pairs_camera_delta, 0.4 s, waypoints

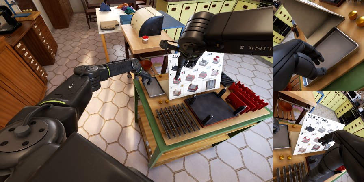R 181 -86 453, 0 66 75, 49 -65 57, 81, tips 13 -11 103, 20 89 104, 5 90 105, -9 34 56, -18 32 51. L 70 -53 802, 0 66 75, -96 20 -17, 13, tips 13 -27 104, 20 -52 105, 5 -53 105, -8 -34 56, -18 -32 50. Base. Head 29 49. Camera 639, 0 -66 -75

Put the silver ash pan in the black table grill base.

R: position x=+0 y=+0 z=+0 thumb thumb_x=+0 thumb_y=+0 thumb_z=+0 index index_x=+0 index_y=+0 index_z=+0 middle middle_x=+0 middle_y=+0 middle_z=+0 ring ring_x=+0 ring_y=+0 ring_z=+0 little little_x=+0 little_y=+0 little_z=+0 | L: position x=+1 y=+4 z=+7 grip=+3 thumb thumb_x=+0 thumb_y=+1 thumb_z=+0 index index_x=+0 index_y=-1 index_z=+0 middle middle_x=+0 middle_y=-1 middle_z=+0 ring ring_x=+0 ring_y=+0 ring_z=+0 little little_x=+0 little_y=+0 little_z=+0 | base forward=+0 left=+0 turn_left=+0.0
